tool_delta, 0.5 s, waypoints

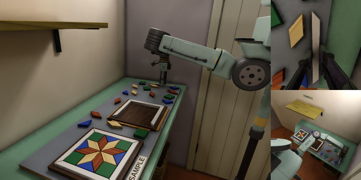R 191 374 1086, 0 100 0, 30 0 95, 16. Base. Camera 1164, 1 37 93, 100 -2 0

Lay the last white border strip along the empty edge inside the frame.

R500495469500500500493
